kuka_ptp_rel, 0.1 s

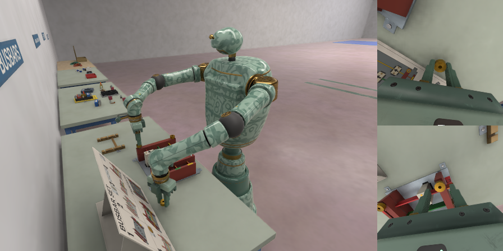R joints 89 18 -94 67 -123 99 26, 562 -116 982, 0 0 -100, -13 -99 0, 46. L joints 86 27 -111 55 -103 76 -147, 583 262 885, 0 0 -100, -44 90 0, 26. Torso joints 388. Base. Camera 785 874 1532, -43 -79 -43, -88 48 -2

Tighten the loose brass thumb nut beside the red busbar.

R: PTP_REL {A1 0.86, A2 -0.05, A3 -1.46, A4 0.19, A5 1.37, A6 -0.98, A7 -11.14}
L: PTP_REL {A1 2.36, A2 2.04, A3 -0.33, A4 6.33, A5 -1.45, A6 0.93, A7 6.70}
L: GRIP(16.4)
